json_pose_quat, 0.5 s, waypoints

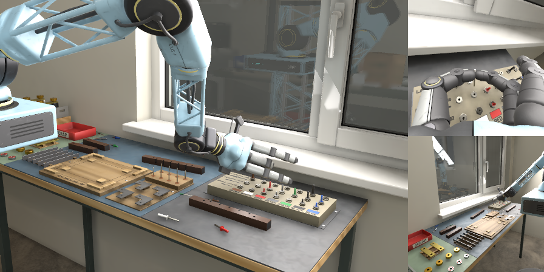R 635 -454 86, 78 -44 -45, -39 -90 21, 0, tips 0 -13 157, 30 95 176, 0 7 160, -30 96 176. Camera -449 -945 509, 80 53 -27, 55 -83 2
{"arm": {"position": [0.635, -0.454, 0.086], "rotation": [0.192, 0.844, -0.120, 0.487], "gripper": 0.000, "thumb": [0.000, -0.013, 0.157], "index": [0.030, 0.095, 0.176], "middle": [0.000, 0.007, 0.160], "ring": [-0.030, 0.096, 0.176]}}

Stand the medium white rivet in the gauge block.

{"arm": {"position": [0.620, -0.452, 0.073], "rotation": [0.192, 0.844, -0.119, 0.487], "thumb": [0.000, -0.008, 0.155], "middle": [0.000, 0.000, 0.156]}}
